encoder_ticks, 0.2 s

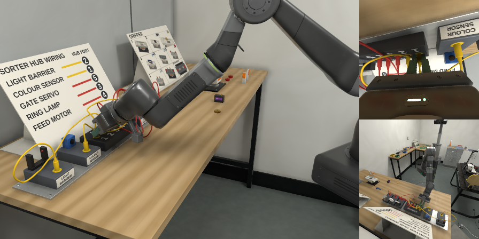R joints -56 66 68 -88 23 109, 580 601 56, 69 32 -65, -42 91 0, 11. Torso joints 460. Base. Camera -293 855 465, 78 -49 -39, -53 -85 0
1416,2801,2817,1050,2308,3288,11,460,0,0,2048

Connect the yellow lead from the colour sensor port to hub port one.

1415,2801,2815,1085,2303,3251,25,459,0,0,2048
